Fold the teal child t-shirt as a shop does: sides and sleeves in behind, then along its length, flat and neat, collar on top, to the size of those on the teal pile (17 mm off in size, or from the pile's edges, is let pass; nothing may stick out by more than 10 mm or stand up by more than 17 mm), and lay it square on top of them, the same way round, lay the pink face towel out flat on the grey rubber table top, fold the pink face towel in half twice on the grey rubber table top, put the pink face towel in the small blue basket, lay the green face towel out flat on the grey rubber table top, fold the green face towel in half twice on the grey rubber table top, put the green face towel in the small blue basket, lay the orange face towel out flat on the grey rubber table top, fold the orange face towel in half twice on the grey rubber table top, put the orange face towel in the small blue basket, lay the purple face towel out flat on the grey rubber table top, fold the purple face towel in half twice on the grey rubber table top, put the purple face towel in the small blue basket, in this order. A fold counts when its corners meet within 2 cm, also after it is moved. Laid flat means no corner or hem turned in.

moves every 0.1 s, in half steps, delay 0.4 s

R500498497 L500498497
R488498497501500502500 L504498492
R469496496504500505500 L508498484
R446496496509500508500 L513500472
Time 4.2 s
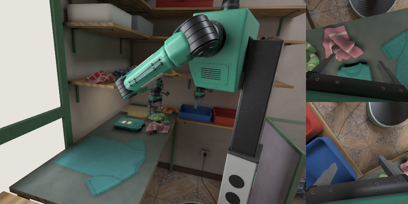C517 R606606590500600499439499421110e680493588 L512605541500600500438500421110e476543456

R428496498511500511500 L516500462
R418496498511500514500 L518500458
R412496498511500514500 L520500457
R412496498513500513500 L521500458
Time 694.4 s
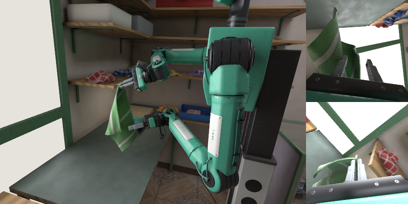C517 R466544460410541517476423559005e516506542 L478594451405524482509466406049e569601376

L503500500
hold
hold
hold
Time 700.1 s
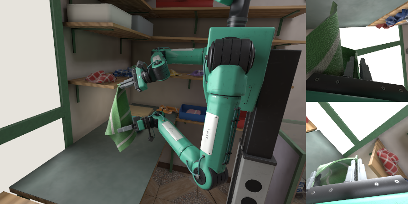C517 R467544459410541517476423559005e516506542 L464598449405525480511466407015e561602380

hold
hold
L503498500500500500504
hold
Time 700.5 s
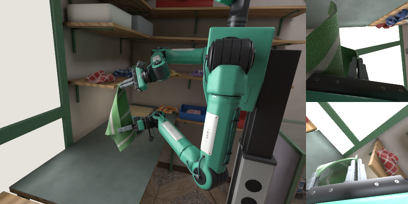C517 R467544459410541517476423559005e516506542 L464598449405524480511467406004e561602380

hold
hold
hold
hold
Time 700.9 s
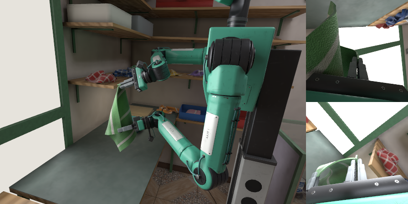C517 R467544459410541517476423559005e516506542 L464598449405524480511467406003e561602380

hold
R502502503500498500500 L499494493494504499500
R503504508500494503500 L497490487490510497500
R505508514500490503500 L494488482484514495500
R506510518500490503500 L491486479481516495500e475494458
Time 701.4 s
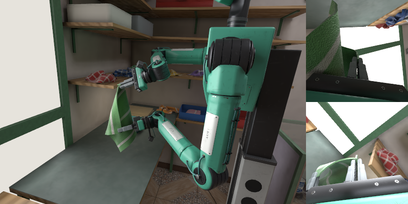C517 R467544459410541517476423559005e516506542 L464598449405524480511467406003e561602380

R505512519500488503500 L491482479479516493500
R505514516500488503500 L493480478478518494500
R506512518498488504500 L494480479478518494500
R506512518498488504500 L492482481478518494500
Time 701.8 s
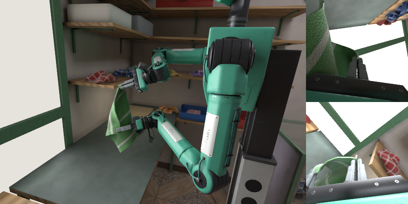C517 R467545461409540513474423558005e518506546 L463597447404525484504459409003e560601375

R506512518500488503500 L494482482478518494500
R505512519500488503500 L494480482478518494500
R506514521500488503500 L493478485479516493500
R508514519500488503500 L495478486479516493500
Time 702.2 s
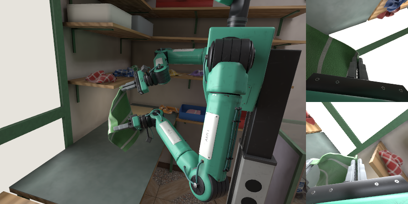C517 R468549466407537503471423556005e522507553 L461592441404528494489444418003e555599365

R506514521498488504500 L495478486479518496500
R505512519497486502500 L496478488479520496500
R506514518498486501500 L495476491479520496500
R508514519498486501500 L495476491480520498500e456474463
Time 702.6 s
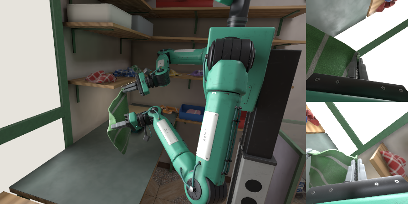C517 R468552469407536496468422554005e527508561 L459589438405532501477433429003e550597357

R508516519497486502500 L495476491479520499500e455472462
R508516519497486502500 L495474491479520499500
R506514521497486502500 L495472491480520498500
R506514521496484501500 L497472492480520498500
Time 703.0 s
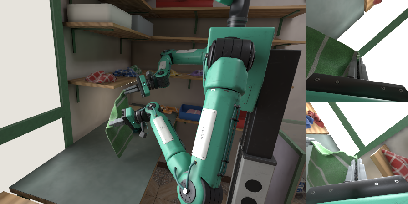C517 R469555474407534485464422552005e534508569 L458583436407536510464423447003e542593349

R506516521497484500500 L495472494480520498500
R506516521498486501500 L495472494480520498500
R506516521497486502500 L498472494480520498500
R506516521497486502500 L498470494480520498500
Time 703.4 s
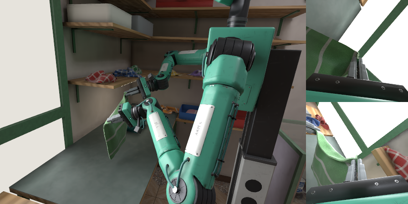C517 R470559479409531474460423550005e542510576 L456578434410540518457417466003e534586340

R506516521497486502500 L498470497479520499500
R506516521497486502500 L496472498480518498500
R506512518498490501500 L499476498486514498500
R504508512500492500500 L499482498489510499500
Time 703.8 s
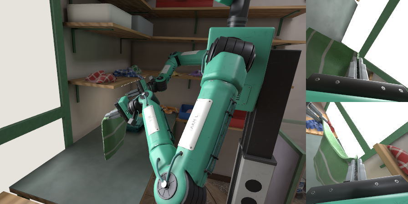C517 R471563483412530463455424547005e550511583 L455572432414545525451414486003e525579334

R502502506 L500490497
hold
R502498503
hold
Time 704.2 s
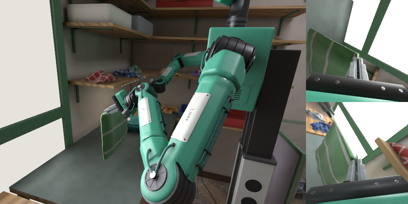C517 R472566487415528455452425544005e558514587 L455567432418549530449414503003e517571330

hold
hold
hold
R495500506501496504500 L494504499501500504500
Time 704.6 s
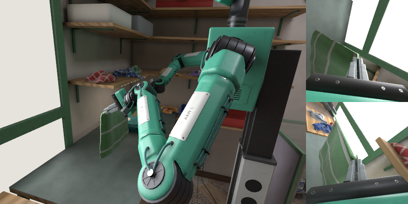C517 R472567487416528453451424543005e559515588 L455566432419550530449414506003e516570330

R486504508503490508500 L487508503502498506500
R480510510506486511500 L481512505502498509500
R474512512508482514500 L475516507503498510500
R473514514508478514500 L471518508504496512500
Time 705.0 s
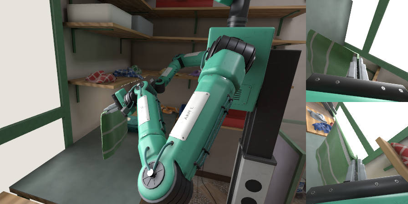C517 R472567487416528453451424543005e559515588 L454566433419550530449414506003e516570330

R471514512507478515500 L472518507503496513500
R476512511507482515500 L476516506503498510500
R479510509507486512500 L479512506502498509500
R479510509506486511500 L478510504502498509500
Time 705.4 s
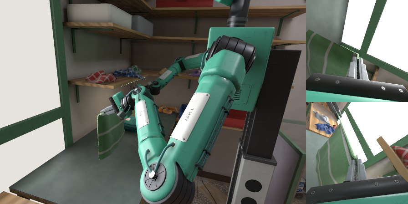C517 R466569489421523443453418534005e562520589 L449569434416544531455411504003e517571330

R474516512507484512500e548648438 L474514505503498510500
R469520516508484517500e531630425 L471518508504498512500
R465516514506484518500e508602423 L466518509504498512500
R464516515506484521500e490574429 L465518510504498512500
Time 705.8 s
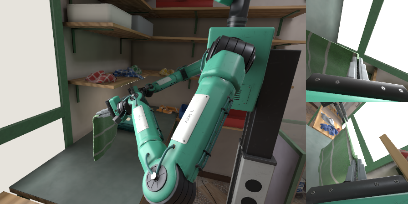C517 R461572490428518433457413523005e569538587 L444573436412537530461408502003e518574332

R463514514506484521500e475548438 L463518508504498512500
R464514513506484521500e465530449 L466518509504498512500
R472510509505488516500e466516463 L472514507503498510500
R482504506504492512500 L481508505502498509500
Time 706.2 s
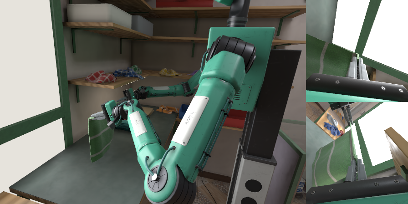C517 R454577493435514425465407513004e576565572 L436576438409529531469405499003e519576335

R491498505 L493502501
hold
hold
hold
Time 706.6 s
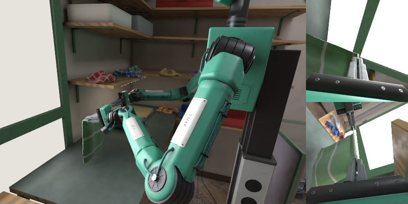C517 R446580495442509419476403507004e570573561 L429580440407522530476403496003e520579339

hold
hold
hold
hold
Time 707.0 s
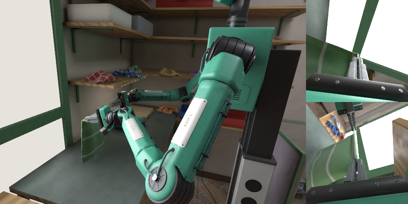C517 R446580496443508418478403506004e569573560 L429580440407521530477403496003e520580340

hold
hold
hold
hold
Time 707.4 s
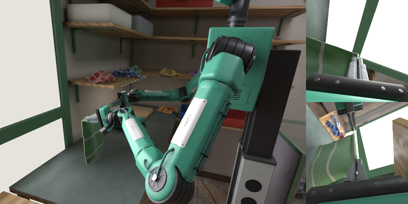C517 R446581496443508418478403506004e569573560 L429580440407521530477403496003e520580340

hold
hold
hold
hold
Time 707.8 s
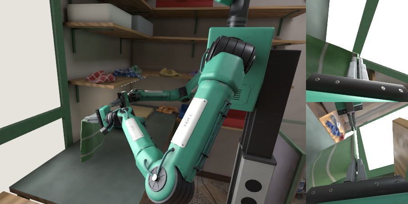C517 R446581496443508418478403506004e569573560 L429580440407521530477403496003e520580340

hold
hold
hold
hold
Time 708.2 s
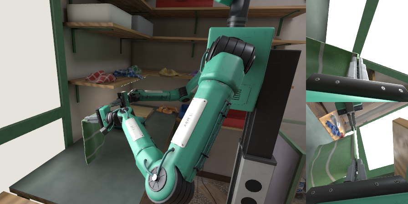C517 R446581496443508418478403506004e569573560 L429580440407521530477403496003e520580340

hold
hold
hold
hold
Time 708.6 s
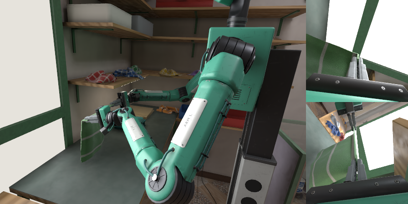C517 R446581496443508418478403506004e569573560 L429580440407521530477403496003e520580340

hold
hold
hold
hold
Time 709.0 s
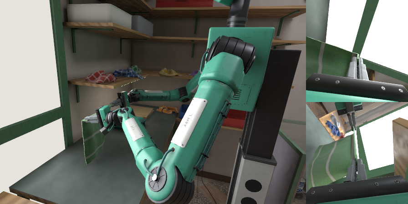C517 R446581496443508418478403506004e569573560 L429580440407521530477403496003e520580340

hold
hold
R510502497504496502500 L511506494500498497500
R521512494510492503500 L521516491498498494500
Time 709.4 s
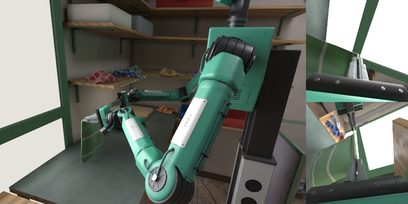C517 R446581496443508418478403506004e569573560 L429580440407521530477403496003e520580340

R531522491516490505500 L534526489498500491500
R540530486521486504500 L543534487499500488500
R546536484521486501500 L549542485496500488500e518498481
R546542484521488501500 L549548485495500486500
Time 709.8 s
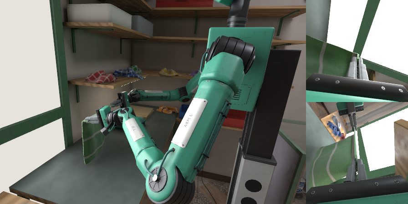C517 R446581495444509417478403504004e569573560 L429581440407522530476403496003e520580340

R549550485522490498500 L549552485497500487500
R551556483520492497500 L551556483497500487500
R552558485520492497500 L553560484495502486500
R553560484520492497500 L556562484495502486500
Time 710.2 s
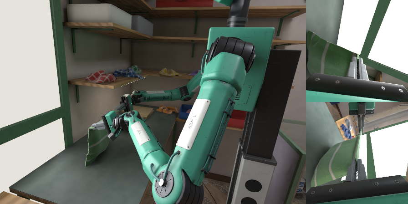C517 R456590492453521414480403487004e571572563 L439590437410531530468405499003e524580336

R553560487520494497500 L556562484497502487500
R555558485519494495500 L553560484497500487500
R555556485518492494500 L553556484496500488500
R553556484516492495500 L553556484495502491500
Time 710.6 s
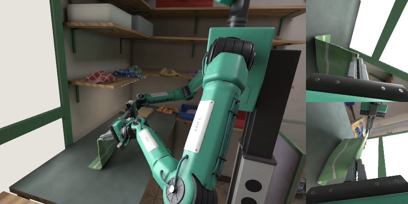C517 R466602489459535416480406471004e576571566 L449603434414541530458409502003e530580332

R553556484516494498500 L553556484498502491500e527498486
R556554484516494498500 L556554484498500491500e526498488
R556550484516494495500 L558552483497500490500
R558550483516494495500 L558550480497500490500
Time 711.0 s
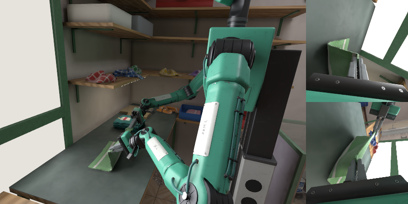C517 R476614486464546419479411459004e580571569 L460614431417548529451413504003e538580328

R559548485516496495500 L559548482497502490500
R562546482515500493500 L562546482495502491500
R565542482515500493500 L564540481495500491500
R562538482514500495500 L564536481498500491500
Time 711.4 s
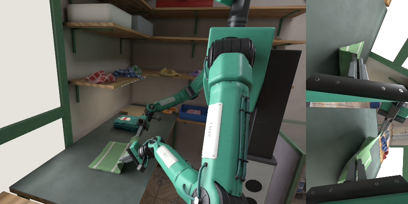C517 R488626482469556424479417448004e583571570 L471627428421554529445417506003e545580325

R550528486510500497500 L551526483499502493500
R535518490506500498500 L534516489498500494500
R518508496 L518506494
hold
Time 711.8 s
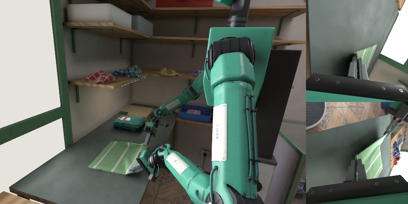C517 R503638478473567431476426437004e587571571 L486638423426561528439422509003e552579323

R503500500
R503500500503500500500
R503498500
hold
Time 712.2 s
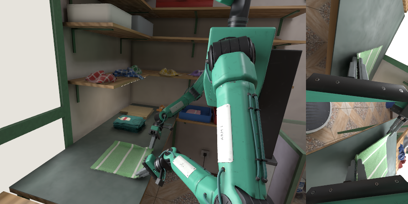C517 R509641476473570434475428435004e590572570 L492641421428564527436424510003e556578321

R501498502500500500512 L503500500500500500511
R501500502 L503500500500502500500
R504502505500500497507 L506500498500502500503
R508500519 L519498492500502500500
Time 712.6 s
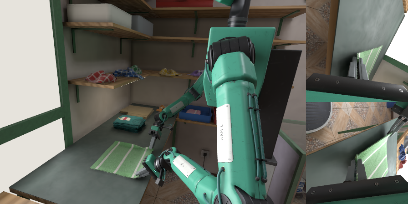C517 R509641476473570434475429434004e590572570 L492641421428564527436424510003e556578321

R510496533 L531494488500502500503
R513490536 L531488488500500497500
R512484529501500502505 L525482490498500494500
R508474524500502500500 L518474491497500492500
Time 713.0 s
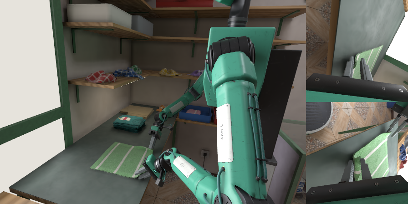C517 R509642477474571434474429434019e590572571 L493641421428564528436424511017e556578320

R506468518500504500500 L512470493497502490504e478482484
R501466512498506501500 L505468496499502488500e470484488
R499468506495508504504 L499470498496502488503
R498470504492510503500 L493472501495502486500
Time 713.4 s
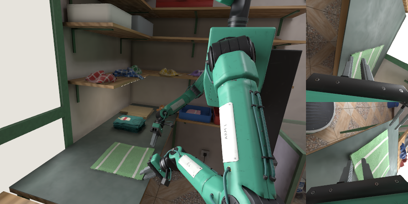C517 R512639484474571435474430434024e594568575 L499639419431566528434426512020e558575317

R495470504492510503500 L487472503496500485500
R492470503494510502500e507490509 L481472505497500487500
R491472505495510504500e506490508 L476474506496502488503
R492478503495508504500 L476478506497502490500
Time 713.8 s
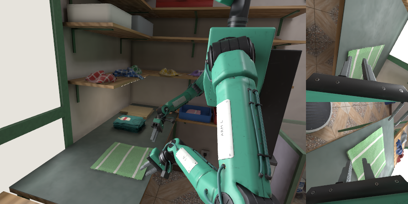C517 R512633487470569434471428437028e597565578 L500632418437573527428432515027e553572314

R496486501497506502503 L484484505498500491500
R499492498498504501500 L494492502
hold
L500498500
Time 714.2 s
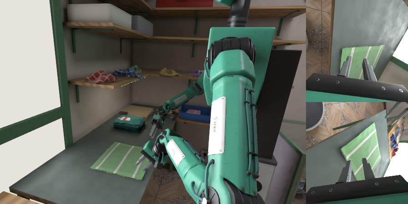C517 R509627488463565434468424443028e599563580 L495626419445580525422440517030e545571315

hold
hold
hold
hold
